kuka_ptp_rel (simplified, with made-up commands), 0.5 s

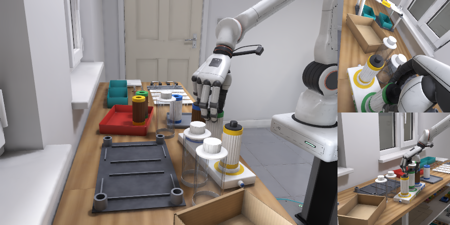R joints 14 -2 126 34 47 -95, 530 1 175, 0 1 -100, 81 59 0, 48, tips 21 31 177, 34 101 178, 9 100 178, -14 61 80, -31 59 72. Torso joints 468. Base. Camera 1004 760 484, -35 -87 -33, -93 37 3

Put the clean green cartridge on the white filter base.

PTP_REL {A1 -0.10, A2 1.24, A3 0.75, A4 2.21, A5 -1.66, A6 -1.72}
GRIP(33.5)
SET_thumb({thumb_x -2.6, thumb_y -16.1, thumb_z 4.6})
SET_index({index_x 0.9, index_y 8.3, index_z 1.8})
SET_middle({middle_x 0.6, middle_y 8.4, middle_z 2.3})
